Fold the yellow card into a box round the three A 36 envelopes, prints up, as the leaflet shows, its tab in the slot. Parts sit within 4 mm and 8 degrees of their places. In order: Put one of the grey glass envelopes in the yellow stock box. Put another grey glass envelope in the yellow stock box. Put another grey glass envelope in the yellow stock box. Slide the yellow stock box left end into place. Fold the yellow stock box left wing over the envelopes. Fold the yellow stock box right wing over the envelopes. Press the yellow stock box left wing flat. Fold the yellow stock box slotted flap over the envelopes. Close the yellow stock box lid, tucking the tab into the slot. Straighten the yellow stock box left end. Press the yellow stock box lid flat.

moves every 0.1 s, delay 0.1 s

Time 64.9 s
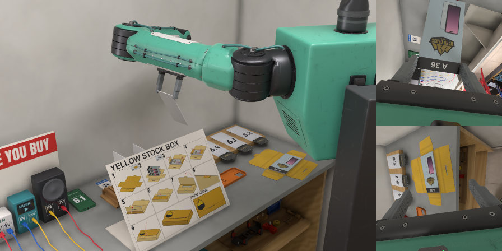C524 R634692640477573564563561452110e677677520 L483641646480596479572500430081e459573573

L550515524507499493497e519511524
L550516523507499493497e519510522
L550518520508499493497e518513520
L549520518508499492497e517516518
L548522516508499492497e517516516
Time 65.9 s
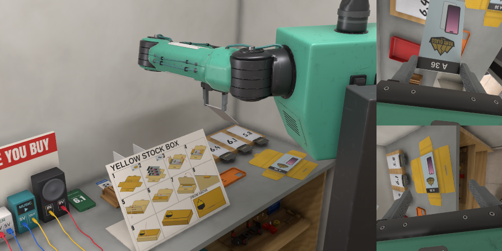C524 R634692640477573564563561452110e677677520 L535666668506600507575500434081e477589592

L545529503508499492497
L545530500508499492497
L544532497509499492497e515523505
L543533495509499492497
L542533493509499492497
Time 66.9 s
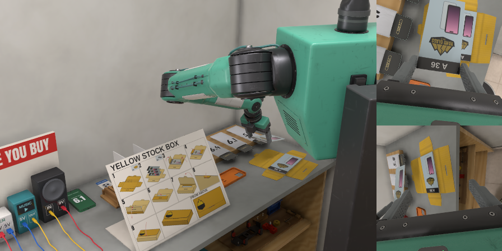C524 R634692640477573564563561452110e677677520 L579701666531587537577500437081e493621594

L531539486511498491497
L527539488511498491497
L520533491510499492500
L511525494508499494497
L504513497505499497497
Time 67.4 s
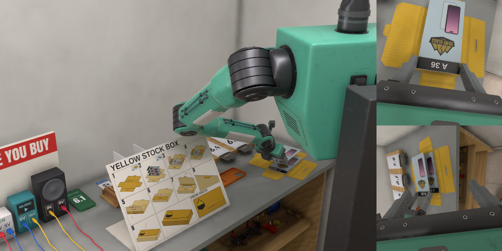C524 R634692640477573564563562452110e677677520 L595722660543572555579499439081e502645581

L500504499502500499497
hold
hold
L500499499
L500499499500500500497
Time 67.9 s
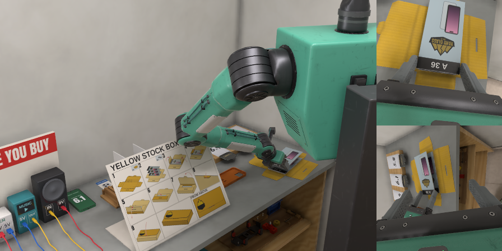C524 R634692640477573564563561452110e677677520 L595724661544571556579500439081e502646580

L500501499498500501497
L501504500495499504497
L502505501495499504497
L501506501497500502497
L500505499499500501497
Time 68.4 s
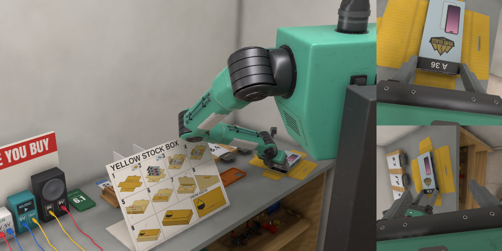C524 R634692640477573564563561452110e677677520 L596726661540576551579499439081e505644584

hold
L499500498500500500513
hold
hold
hold
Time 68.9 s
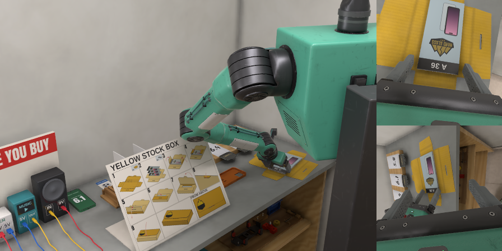C524 R634692640477573564563562452110e677677520 L595727661540576551579499439094e506644584

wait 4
L499499499
hold
hold
hold
L500492499501500500506
L499487498499500501514e496490507
L496490494493500506500
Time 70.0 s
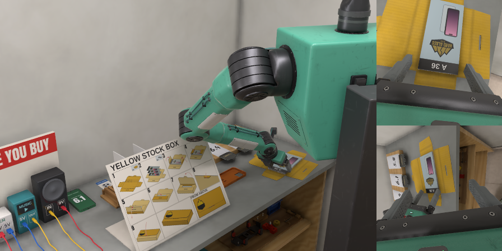C524 R634692640477573564563562452110e677677520 L595724660539578550580499439108e504642585

L493497490487501511500
L491503487484501514500
L491505487484500514500
L495503491490500508500
hold
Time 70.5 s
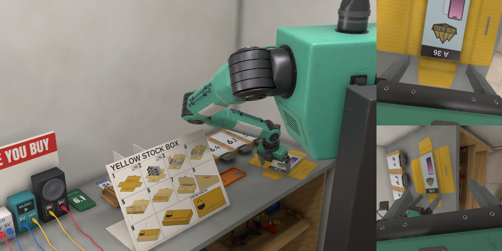C524 R634692640477573564563562452110e677677520 L591725656523593530579500439108e508632594

L499499498
hold
L500500499499500501497
L500505499494500506497
L499509499489500510497
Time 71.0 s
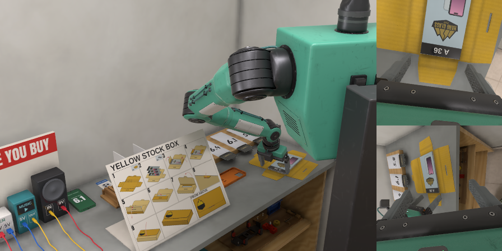C524 R634692640477573564563561452110e677677520 L591726655520595525579500439105e511632596

L500509499489500509500
L500507499492500506497
L500505498496500503500
L499504498
hold
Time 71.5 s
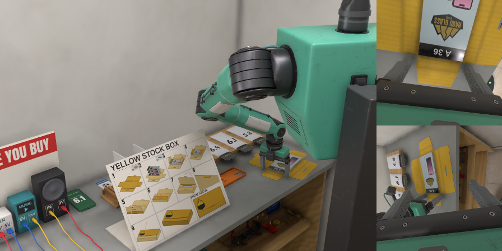C524 R634692640477573564563562452110e677677520 L591731655511599513579499439099e520632598

L499500499
hold
L500500499500500500497
hold
hold
L500500499500500500497
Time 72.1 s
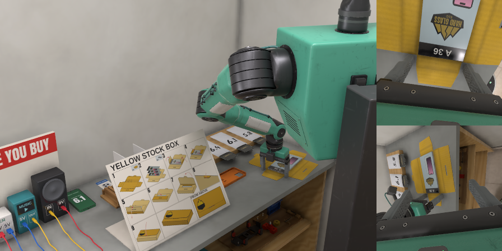C524 R634692640477573564563562452110e677677520 L591731655510599513579500439094e520632598

hold
L500500499500500500497
hold
L499500499501500500497
hold
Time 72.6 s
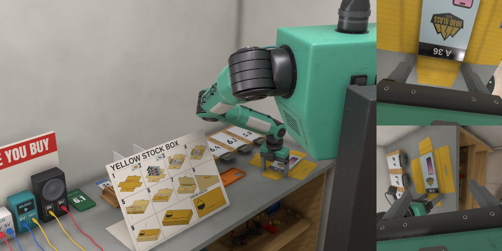C524 R634692640477573564563562452110e677677520 L591731655510599513579500439088e520632598

L499500500500500500497
hold
L499500499500500500497
hold
L500500499501500500497
L498500498501501500497
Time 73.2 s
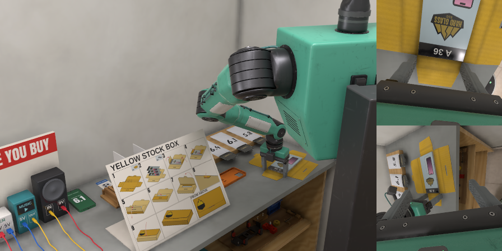C524 R634692640477573564563562452110e677677520 L591731655510599513579500439085e520632598

L495499495500503500497e495496501
L491498492500506500497
L487498489500509500497
L484499486500511500497
L482498484500512500497
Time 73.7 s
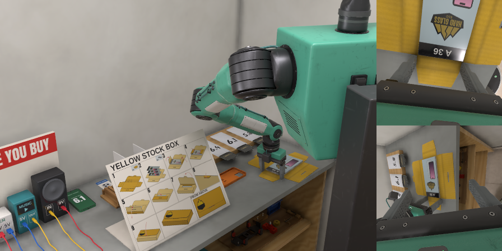C524 R634692640477573564563562452110e677677520 L586731650512599511570500429085e513630597

L481498483500513500497
L480499483500514500497
L480499483500514500497
L480499483500513500497e480492496
L482499483500512500497
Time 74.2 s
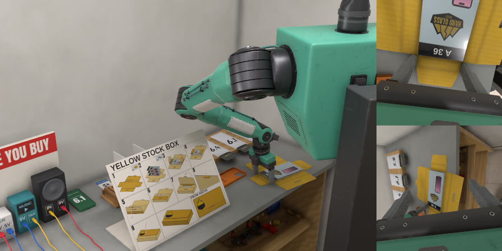C524 R634692640477573564563562452110e677677520 L575730641515599508550500413084e501627594

L483499485500512500497
L486499488500510500497
L490499491500507500497
L495499494500504500512
L498499497
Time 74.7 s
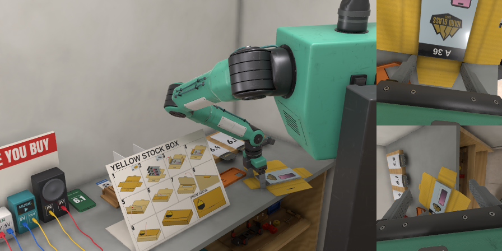C524 R634692640477573564563561452110e677677520 L569730635516599506535500406084e494625592

hold
hold
hold
hold
hold
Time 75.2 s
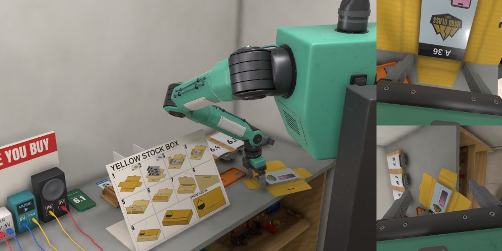C524 R634692640477573564563561452110e677677520 L569730635516599506535500406096e494625591

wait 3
L500490499
L500482499500501501500
L499484498499507504500
L497490497497513508491
L495493496497519513500e518485517
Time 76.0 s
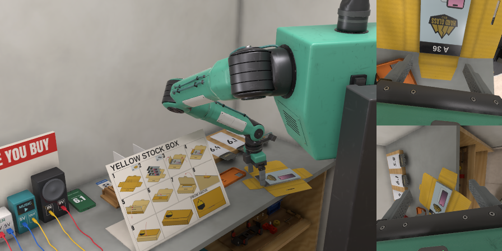C524 R634692640477573564563561452110e677677520 L568724635510599502525500403089e494621594

L492492496498523516475e521483518
L490492494499525517500e521484516
L489493493500526517473e520486514
L487495494502526517500e519487512
L487495494504525516473e518487511
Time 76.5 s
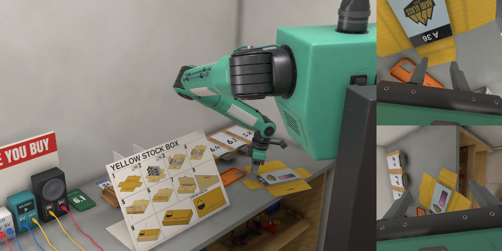C524 R634692640477573564563561452110e677677520 L563721632480598503479498402040e504612603

L487496494506525516500e511496505
L487497495507525515481e505505500
L487499495509525514500e498514494
L488499496510525514500e491521489
L490500496511525513500e487526485
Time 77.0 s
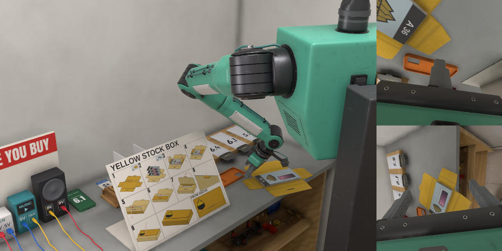C524 R634692640477573564563562452110e677677520 L556720629460587530436498423000e505616602

L492501498513525511500e485526483
L494502499514525510500e483526480
L497502500514525509500e482525478
L500502501512520506500e485520481
L501501501510514504500e489514486
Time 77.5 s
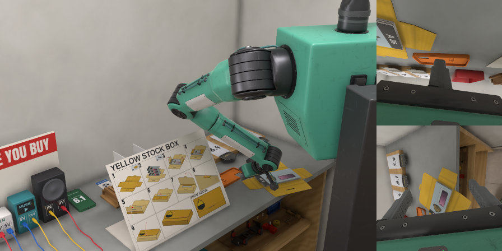C524 R634692640477573564563562452110e677677520 L553722629468569565409497458000e497629591

L501500501506508502500
hold
hold
hold
R500501500498494496500
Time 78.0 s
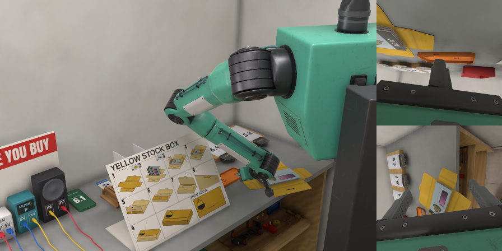C524 R634693640477574563564561452110e677677520 L554722630471564571406497465000e496630589

R499505502496486491464
R498513508496480487500
R498521514496477484460e529499542
R497526520497476483460e524497546
R496530524498475483460e521495547
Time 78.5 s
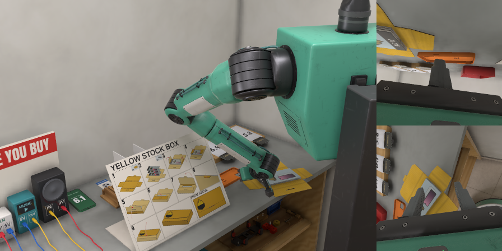C524 R632703648477584549591536481027e690676539 L554722630471565571406497465000e496630589

R496533526500475482463e517493545
R497533525502475483500e513493542
R497531522504475483500e511492535
R498527518506476484500
R499518510505480487500e515490525
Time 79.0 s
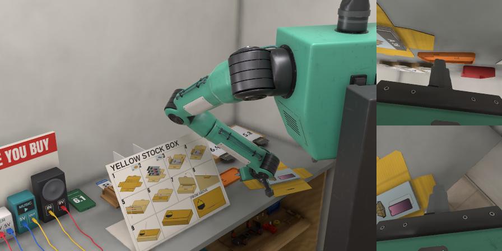C524 R630719660483587546597507524000e697672560 L554722630471565571406497465000e496630589

R499510504504486491500e517489520
R500503501503493496500e511492512
R500500499
hold
hold
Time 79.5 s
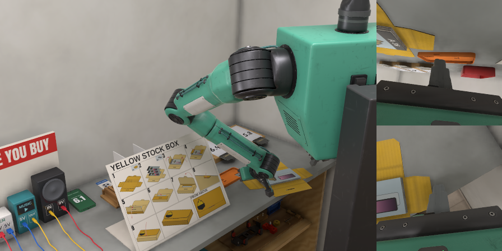C524 R630722661483586548593498536000e702669566 L554722630471565571406497465000e496630589

hold
hold
R499499499
R498499499
hold
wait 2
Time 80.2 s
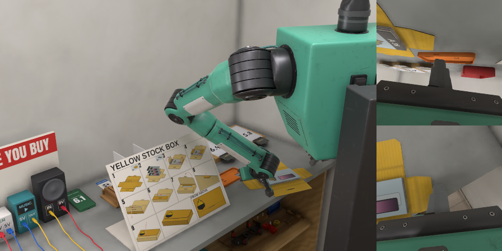C524 R629722661483586548593498536000e701669566 L554722630471565571406497465000e496630589

R498508498e501498506 L500512499500499500500
R496517498e503496510 L501523500
R497517498e500498508 L502521499e507516492
R499512499 L501512500e501513491
R499505498 L500505498
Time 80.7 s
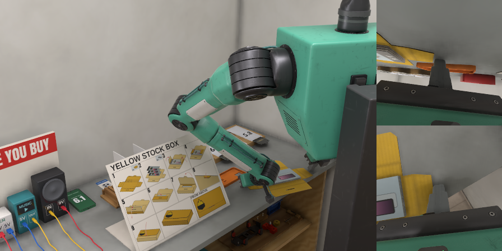C524 R628729661483586548593498536000e702668568 L554729630470564571407497464000e498636587

L500504499
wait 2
R499499500 L500502499
L500500499
R497498499 L502500500
R496498498 L504499500
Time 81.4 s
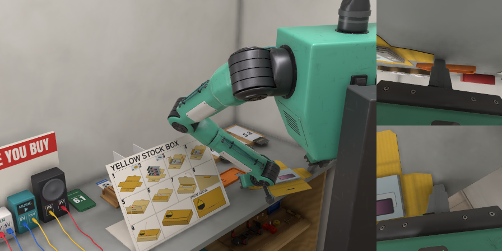C524 R628729660483586548593498536000e702669568 L554729630470564571407497464000e498637586

L504499500
R499498499
hold
R498498499 L502498500
R498497498 L502497500
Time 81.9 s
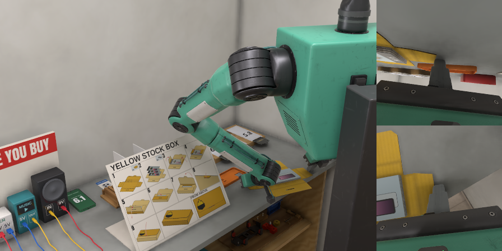C524 R627729660484586548593497536000e701669568 L555729630470564570407496464000e499637587

R498495498 L502495500500500499500
R498493498 L502493500
R497491498 L503491500
R496490498 L503489500
R495490497 L504488500
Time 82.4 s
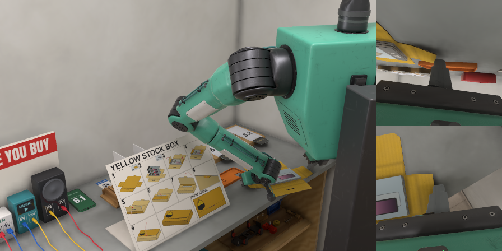C524 R627726660484586548593497536000e702668568 L555727631470565570407497463000e498635587

R494489497 L506488501
R493490496 L506489502
R496494498 L503494500
R502499500 L498498498
R506500501 L493500497
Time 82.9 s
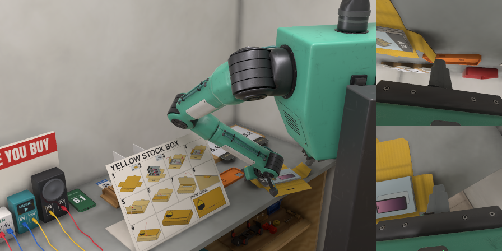C524 R625722659483586548593498536000e702668569 L557722631470565570407497464000e497634588

R507500502499500500528 L492500497500500500517
R498500502492500500500e491500513 L499499498502500498500
R487500502485500500540 L506498500504500495529
R481499503483500499536 L509499501504500494500
R481498503482499499540 L509498502504500495518
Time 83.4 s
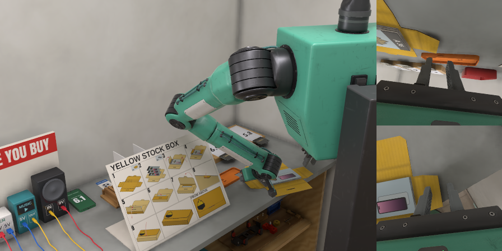C524 R624722661484592535593502536049e697667577 L557722631473564572407502463035e496635587

R481497502482499500528 L510497502505500495500
R482497501482499500534 L510497501505500494517
R483496498482498499500 L510496501504500494500
R486495494484498499500 L508496501504500495500
R492497495490499500500 L505498500503500497500
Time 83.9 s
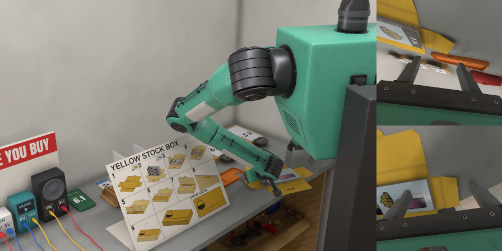C524 R613721661487599499592513536110e683665592 L563721633480559578408516464069e497637586

L502499499
hold
R500499499
R500501499500500499500 L500501499
R499509500502500495500 L501508499
